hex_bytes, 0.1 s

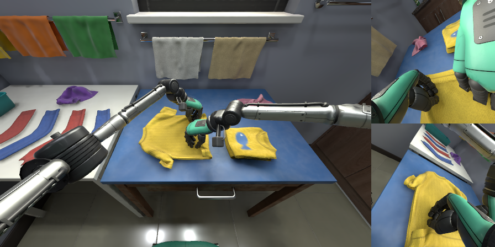R 36 445 314, 0 100 -1, -92 0 38, 4, tips 15 37 125, 21 56 126, 4 57 126, -13 57 122, -28 59 109. L 37 447 459, -1 100 0, -93 -1 -37, 4, tips 15 -37 124, 21 -56 125, 4 -56 125, -13 -57 122, -28 -59 109. Base. Head 0 33. Camera 1216, 0 71 70, 100 0 0

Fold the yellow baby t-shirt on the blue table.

8047FF811800800800F588008008008008008008008008008008008008008008007FF7FF80B800800800F59800800800800800800800800800800800800800800800800800800800800
